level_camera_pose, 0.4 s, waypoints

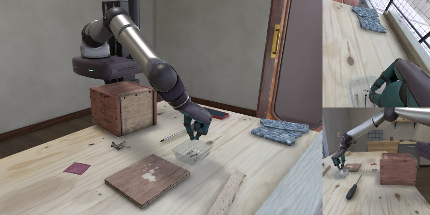R 111 349 735, -2 99 13, 99 1 13, 0, tips 15 38 124, 16 53 126, 7 45 64, -10 43 57, -22 42 52. Camera 422, 0 32 95, 100 0 0
R528587434498599513599501513000t500500500i500500500m500500500r500500500l500500500

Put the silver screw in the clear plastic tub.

R529588433498599512599500512000t501506498i501494498r500499500
